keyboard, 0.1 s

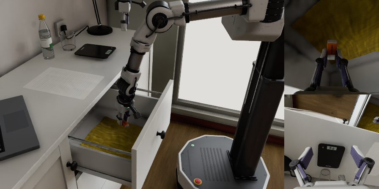R -81 451 1336, 0 100 0, -6 0 -100, 96. L -78 780 983, -11 98 17, -81 1 -58, 21. Camera 1532, 1 54 84, 100 -2 0

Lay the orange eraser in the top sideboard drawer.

L> a1 f13 x21
